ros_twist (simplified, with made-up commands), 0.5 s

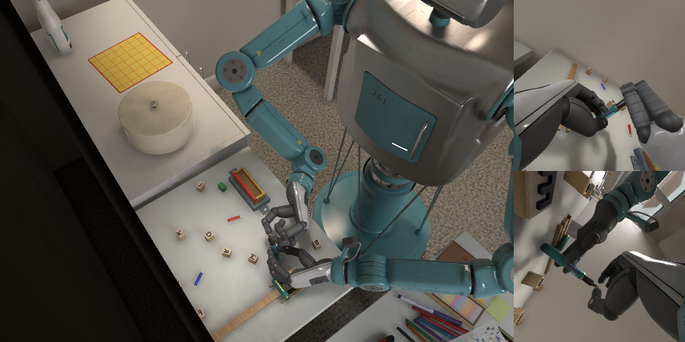R 547 -5 116, 99 -15 -7, 16 95 27, 4, tips 17 33 106, 18 62 108, 6 43 73. L 533 16 46, -3 -97 -23, -98 -2 20, 8, tips 13 -40 122, 25 -61 126, 7 -64 126. Base. Camera 833 294 1020, -36 -41 -84, -73 68 -2

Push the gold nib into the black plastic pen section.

right_twist: {linear: {x: 0.000, y: 0.002, z: -0.004}, angular: {x: 0.00, y: 0.00, z: 0.00}}
right_gripper: {position: 0.004}
right_thumb: {thumb_x: 0.000, thumb_y: 0.000, thumb_z: 0.000}
right_index: {index_x: 0.000, index_y: 0.000, index_z: 0.000}
right_middle: {middle_x: 0.000, middle_y: -0.001, middle_z: 0.002}
left_twist: {linear: {x: 0.000, y: 0.000, z: 0.000}, angular: {x: 0.00, y: 0.00, z: 0.00}}
left_gripper: {position: 0.000}
left_thumb: {thumb_x: 0.000, thumb_y: 0.000, thumb_z: 0.000}
left_index: {index_x: 0.000, index_y: 0.000, index_z: 0.000}
left_middle: {middle_x: 0.000, middle_y: 0.000, middle_z: 0.000}
cmd_vel: {linear: {x: 0.000, y: 0.000}, angular: {z: 0.000}}
